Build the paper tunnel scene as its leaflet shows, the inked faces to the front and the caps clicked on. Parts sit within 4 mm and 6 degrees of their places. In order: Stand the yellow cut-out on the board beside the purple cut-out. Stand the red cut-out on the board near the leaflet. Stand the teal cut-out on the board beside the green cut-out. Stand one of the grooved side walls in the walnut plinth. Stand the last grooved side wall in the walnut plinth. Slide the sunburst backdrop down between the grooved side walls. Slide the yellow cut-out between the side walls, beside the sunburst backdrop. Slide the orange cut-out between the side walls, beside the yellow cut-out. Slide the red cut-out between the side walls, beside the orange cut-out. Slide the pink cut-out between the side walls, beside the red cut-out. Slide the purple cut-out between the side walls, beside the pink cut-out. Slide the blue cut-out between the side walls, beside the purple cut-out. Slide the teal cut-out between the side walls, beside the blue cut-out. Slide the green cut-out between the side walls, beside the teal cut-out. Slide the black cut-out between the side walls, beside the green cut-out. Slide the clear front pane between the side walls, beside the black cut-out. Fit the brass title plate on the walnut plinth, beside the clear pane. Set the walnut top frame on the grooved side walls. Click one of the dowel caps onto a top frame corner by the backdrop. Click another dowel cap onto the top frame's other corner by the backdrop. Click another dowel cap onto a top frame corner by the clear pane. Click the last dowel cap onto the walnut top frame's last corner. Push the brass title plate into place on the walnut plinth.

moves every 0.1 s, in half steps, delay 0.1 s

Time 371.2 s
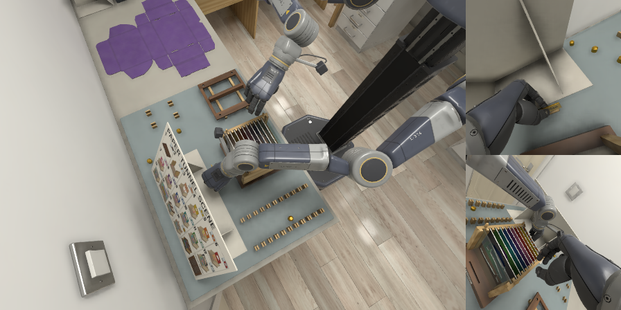C571 R515648342477597489445478420011t516534624i524560625m506560625r490540566l479539560e521618444 L479688301502597526584485552000t515458624i516445625m506456567r490460560l479461554e580632290

hold
L504498501m500500497
Lm500499498r499499499l500499499
hold
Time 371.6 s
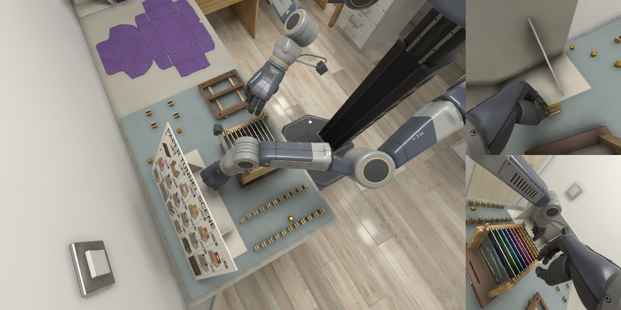C571 R515648342477597489445478420011t516534624i524560625m506560625r490540566l479539560e521618444 L479685301502597526584485552000t515458624i516445625m506456565r490460558l479460552e580631290

R502500502 L504494499
R498500513500492502500 L504470501498500502500r500499499l500499499
R495502527503480504500 L505440503497500507500
R490512545505472503500 L505408505495502509500
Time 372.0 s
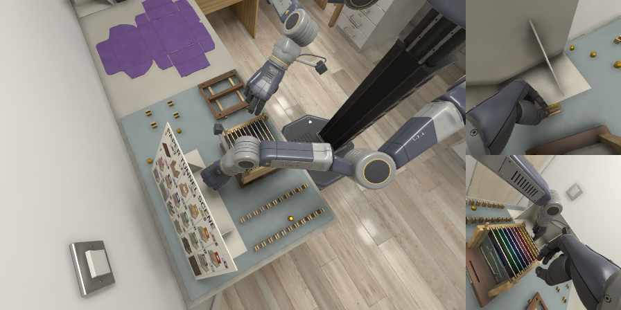C571 R514648343477597489447478418011t516534624i524560625m506560625r490540566l479539560e522619446 L479682301501597525584485552000t515458624i516445625m506455563r490459557l478459551e580630289

R487524553505466503500 L511392506495502509500t502490496i502512495r500498499e505460473
R485542553503464506500 L531396517495500509500
R484556549503466506500 L558414530495500509500
R488566545505470503500e544514553 L585450542497500507500
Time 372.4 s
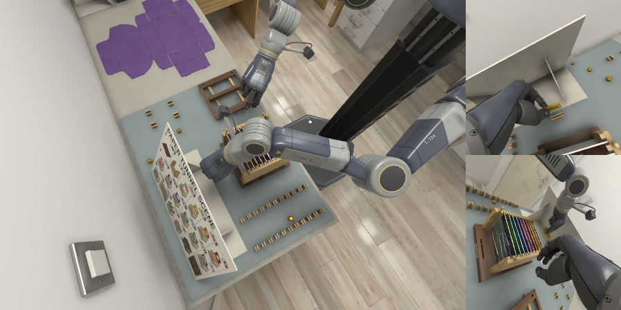C571 R511654354476596487469480407011t516534624i524560625m506560625r490540566l479539560e531621463 L482662302494597522585493552000t515459624i516446625m506455563r490457556l478458551e583624282

R489570539505472503500e535512538 L602482551501500504500
R490574534503476504500e529516525 L609500556500502502500e549528465
R491572530503478504500 L610502558e540524475
R494564525503482504500 L612502559500500500500e535524482
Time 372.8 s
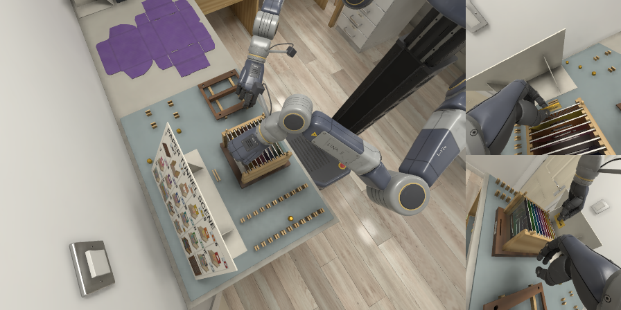C571 R508669362477596484489481402011t516534624i524560625m506560625r490540566l479539560e540624472 L502655313489597520586499552000t515459624i516446625m506455563r490457555l478458551e593628273

R496554521503486504500 L612502559498500502500e530524487
R497540517502488502500 L610502558e521520492
R498528511502492502500 L610500558500500500500e512516498
R501514504 L606484556498500502500e497506505
